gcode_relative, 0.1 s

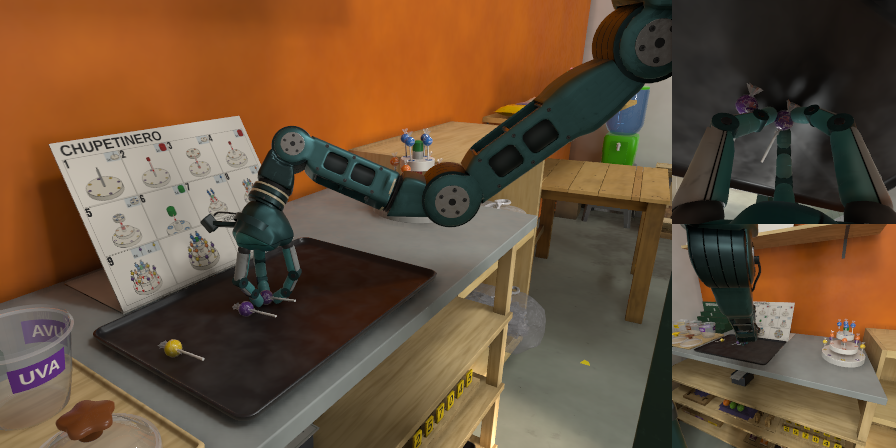R 380 466 842, 0 0 -100, 27 -96 0, 19, tips 0 -18 152, 16 9 151, -15 9 151. Base. Camera -341 796 1237, 79 -51 -33, -55 -84 -1

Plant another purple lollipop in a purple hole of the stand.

G91 G1 X1.5 Y-4.1 Z16.8 A1.1 B-1.0 C0.0 S4.0
